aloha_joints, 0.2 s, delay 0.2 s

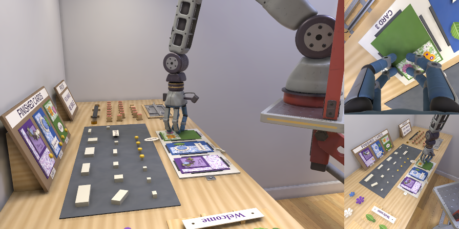R joints -9 46 121 2 14 -88, 694 72 19, -1 1 -100, -8 100 1, 19, tips 18 -18 147, 18 17 147, -18 18 146, -18 -18 147. Torso joints 484. Base. Camera 142 1018 351, 50 -83 -24, -86 -52 0
[-0.155, 0.797, 2.109, 0.033, 0.242, -1.531, 0.15, 0.018, -0.018, 0.147, 0.018, 0.017, 0.147, -0.018, 0.018, 0.146, -0.018, -0.018, 0.147, 0.484, 0.000, 0.000, 0.000]

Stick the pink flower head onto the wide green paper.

[-0.157, 0.781, 2.112, 0.024, 0.258, -1.520, 0.24, 0.018, -0.023, 0.147, 0.018, 0.023, 0.147, -0.018, 0.026, 0.147, -0.018, -0.023, 0.147, 0.484, 0.000, 0.000, 0.000]
